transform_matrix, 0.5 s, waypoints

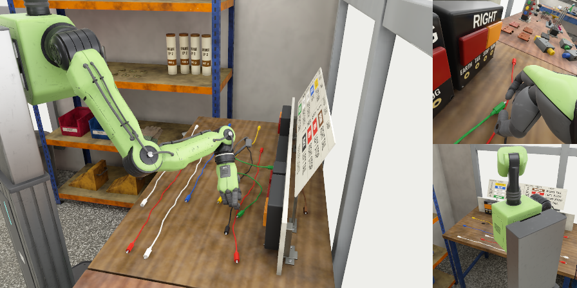R 364 -507 36, 19 -21 -96, -80 -60 -3, 13, tips 17 27 107, 17 66 108, 6 44 74, -10 40 66. Base. Camera -329 -1113 697, 63 64 -44, 71 -70 0
matrix: 0.573 -0.797 0.188 0.364 -0.770 -0.603 -0.209 -0.507 0.280 -0.025 -0.960 0.036; gripper: 0.013; thumb: 0.017 0.027 0.107; index: 0.017 0.066 0.108; middle: 0.006 0.044 0.074; ring: -0.010 0.040 0.066
base: 0.000 0.000 0.000

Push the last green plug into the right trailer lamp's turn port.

matrix: 0.918 -0.395 0.021 0.347 -0.392 -0.916 -0.090 -0.515 0.055 0.075 -0.996 0.039; gripper: 0.011; thumb: 0.018 0.029 0.106
